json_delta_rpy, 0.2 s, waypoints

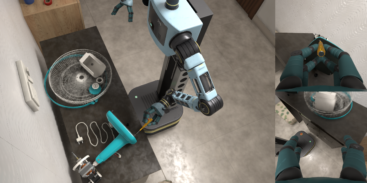R 158 -389 994, 49 41 -77, 63 -77 -1, 112, tips 19 -66 131, 19 66 131, -19 66 131, -19 -66 131. L 301 349 922, 92 37 -15, 37 -66 66, 7, tips 18 11 131, 19 -13 131, -19 -5 130, -19 5 130. Camera 596 772 2234, -22 -42 -88, -92 39 4

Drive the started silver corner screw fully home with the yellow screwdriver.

{"right": {"position": {"x": -0.1, "y": 0.0, "z": 0.0}, "index": {"index_x": 0.0, "index_y": -0.1, "index_z": 0.0}, "middle": {"middle_x": 0.0, "middle_y": -0.1, "middle_z": 0.0}, "ring": {"ring_x": 0.0, "ring_y": 0.1, "ring_z": 0.0}}, "left": {"position": {"x": -0.4, "y": 3.1, "z": 3.9}, "rotation": {"roll": -35.8, "pitch": -11.4, "yaw": 9.4}, "grip": 0.00, "thumb": {"thumb_x": 0.0, "thumb_y": -22.7, "thumb_z": -12.8}, "index": {"index_x": 2.0, "index_y": 35.0, "index_z": -23.0}, "middle": {"middle_x": 0.0, "middle_y": 29.9, "middle_z": -22.0}, "ring": {"ring_x": 0.0, "ring_y": -31.0, "ring_z": -23.0}}}
